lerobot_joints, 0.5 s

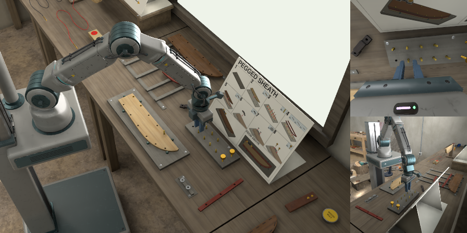R joints 20 50 3 90 -4 41 -27, 604 -172 855, 0 0 -100, 22 -98 0, 22. Torso joints 553. Base. Camera 128 -1191 2190, 23 62 -75, 94 -35 -1
{"j1.pos": 19.9, "j2.pos": 49.8, "j3.pos": 3.4, "j4.pos": 89.7, "j5.pos": -3.9, "j6.pos": 40.6, "j7.pos": -27.3, "grip.pos": 20, "t1.pos": 553.1, "forward.pos": 0.0, "left.pos": 0.0, "turn_left.pos": 0.0}

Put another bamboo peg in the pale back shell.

{"j1.pos": 19.8, "j2.pos": 52.2, "j3.pos": 3.2, "j4.pos": 89.5, "j5.pos": -4.0, "j6.pos": 38.3, "j7.pos": -27.2, "grip.pos": 20, "t1.pos": 553.1, "forward.pos": 0.0, "left.pos": 0.0, "turn_left.pos": 0.0}
